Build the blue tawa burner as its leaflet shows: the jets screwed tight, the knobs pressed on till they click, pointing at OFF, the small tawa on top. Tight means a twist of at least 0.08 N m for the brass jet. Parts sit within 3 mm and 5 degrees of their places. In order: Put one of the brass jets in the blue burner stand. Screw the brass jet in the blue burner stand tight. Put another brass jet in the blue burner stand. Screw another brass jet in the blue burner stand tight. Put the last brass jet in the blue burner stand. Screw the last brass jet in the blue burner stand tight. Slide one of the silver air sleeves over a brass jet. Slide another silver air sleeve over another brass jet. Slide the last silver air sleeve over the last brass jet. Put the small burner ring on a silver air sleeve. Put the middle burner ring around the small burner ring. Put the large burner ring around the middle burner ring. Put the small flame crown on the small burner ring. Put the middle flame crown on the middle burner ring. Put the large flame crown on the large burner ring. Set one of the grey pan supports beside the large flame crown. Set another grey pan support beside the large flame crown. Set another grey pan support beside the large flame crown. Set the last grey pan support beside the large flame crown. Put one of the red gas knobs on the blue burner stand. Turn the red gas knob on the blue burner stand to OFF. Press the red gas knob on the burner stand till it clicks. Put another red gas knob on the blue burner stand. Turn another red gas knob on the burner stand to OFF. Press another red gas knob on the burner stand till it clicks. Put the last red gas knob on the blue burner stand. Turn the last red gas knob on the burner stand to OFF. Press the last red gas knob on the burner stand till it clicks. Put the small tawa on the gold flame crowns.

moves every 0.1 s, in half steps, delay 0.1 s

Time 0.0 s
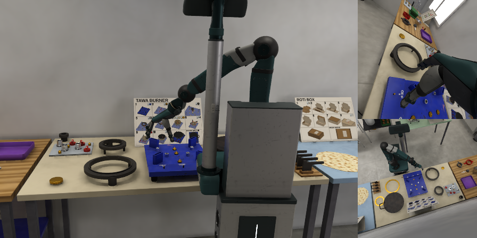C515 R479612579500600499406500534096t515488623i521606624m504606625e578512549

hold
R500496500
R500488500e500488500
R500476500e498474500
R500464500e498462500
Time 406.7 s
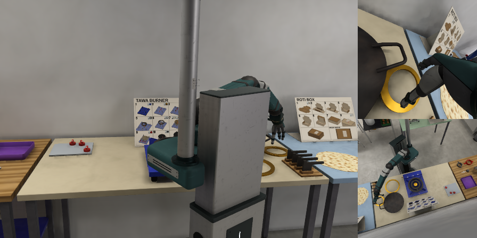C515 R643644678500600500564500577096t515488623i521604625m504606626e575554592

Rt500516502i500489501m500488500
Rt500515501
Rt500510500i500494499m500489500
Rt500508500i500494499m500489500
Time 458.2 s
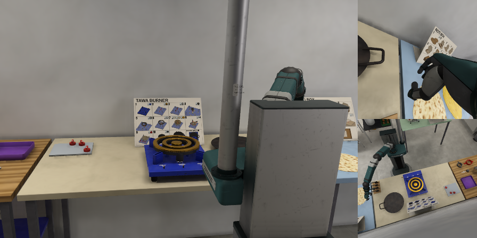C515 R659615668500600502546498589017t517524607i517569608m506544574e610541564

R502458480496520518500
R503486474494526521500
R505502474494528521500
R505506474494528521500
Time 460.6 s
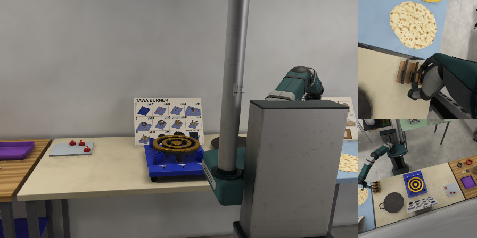C515 R659620634442579520573561469017t517524607i517569608m506544574e618539558

R501512472485532508500
R499512472483532506500
R499512472483532506500
R497512472483532506500
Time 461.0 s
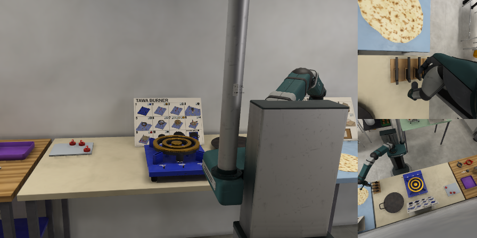C515 R659623629444579524560559446017t517524607i517569608m506544574e619541558

R497512472483532504500
R497512472481532504500
R499512474481532504500
R499514474482530502500
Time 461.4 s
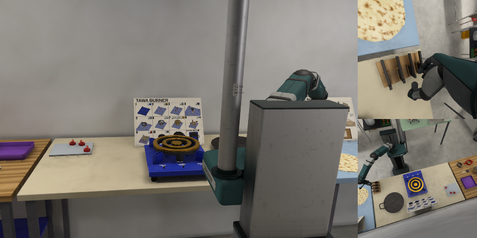C515 R659626622448581528540551424017t517524607i517569608m506544574e621543558

R497514474480530502500
R497514474480530502500
R498518478482526500500
R498524482484520500500
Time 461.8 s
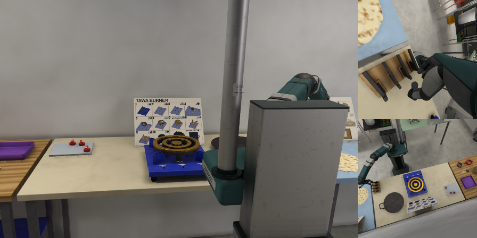C515 R659629616454584527521540411017t517524607i517569608m506544574e622547558

R499516490492512501500
R498506496498504500500
R498500500
hold
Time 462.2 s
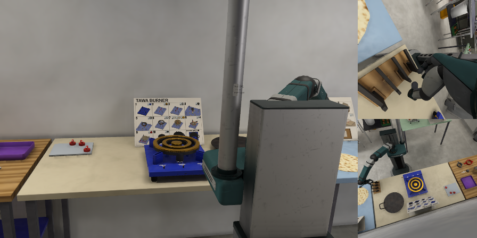C515 R659631615455585526517537408017t517524607i517569608m506544574e623548558

hold
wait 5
Rt500500501i499501502
Rt501495508i498508510
Rt501482516i498522516
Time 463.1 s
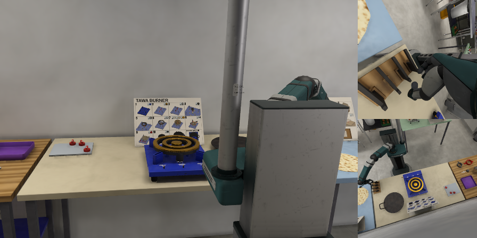C515 R659631615455585526517537408018t517524607i517570609m506544574e623549558

Rt501472515i499529513
Rt499470508i501523506
Rt499481502
Rt498492499i501505499
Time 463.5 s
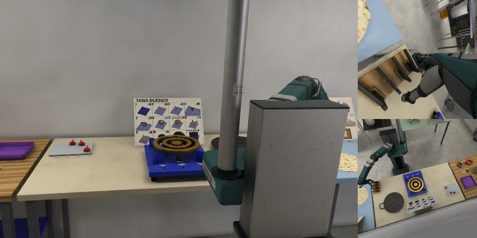C515 R659631615455585526517537408067t517491624i516603625m506544574e623549558

Rt498497499i500503499
hold
hold
Rt500499500
Rt500516502i500490502
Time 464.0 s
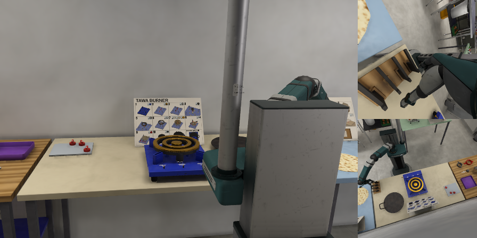C515 R659631615455585526517537408071t515488623i516606624m506544574e623549558

Ri499488502
Ri500487501
Rt500508499i500489500
Rt500509499i500490499
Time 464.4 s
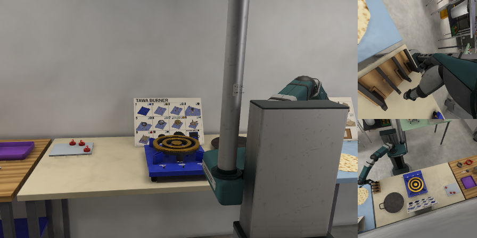C515 R659631615455585526517537408048t515504625i515592626m506544574e623549558

Rt500511500i500489500
Rt500512500i500488500
Rt500510500i500488500
Rt500509500i500489500
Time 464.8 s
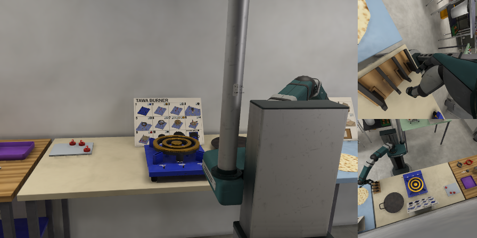C515 R659631615455585526517537408029t515517625i515577626m506544574e623549558

Rt500503500i500495500
Rt500502500i500497500
Ri500497499
Rt501508498i501490498m500500498
Rt500503500i500498500m500500501
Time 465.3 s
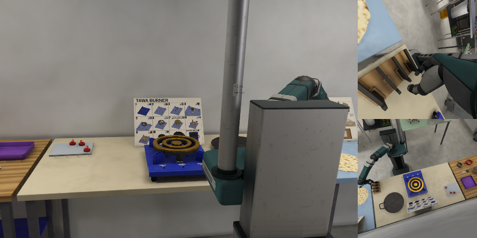C515 R659631615455585526517537408019t515522625i515569625m506544574e623549558

R498514500500502500500t500509498i500493499m500500499
R494544497498504498500t499498501i499505501m500500501
R494562497498506498500
R496556498
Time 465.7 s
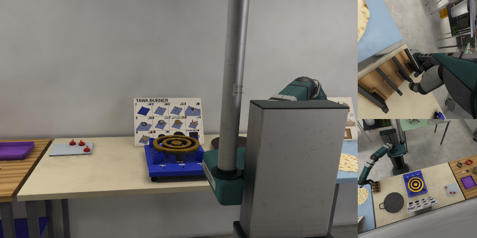C515 R658637615456586526515536408011t515528624i515565625m506543574e623552559

R498540498
R500528500
R500520500
hold
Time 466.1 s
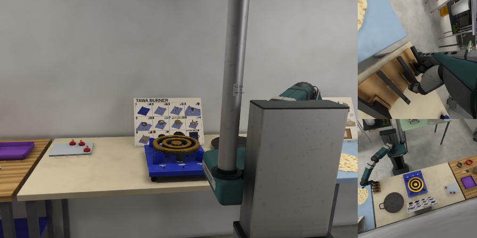C515 R658646614457586526514535408016t515525625i515569625m506543574e623556560

hold
hold
Rt500507500i500495500
hold
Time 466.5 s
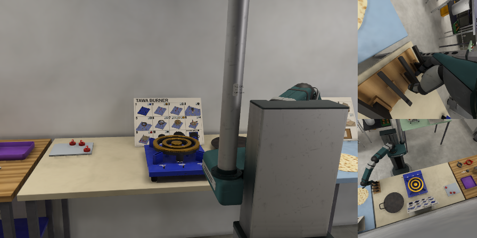C515 R658646614457586526514535408014t515526625i515568625m506543574e623556560

Ri500495500
Rt500505500i500495500
Rt500505500i500495500
Rt500505500i500495500
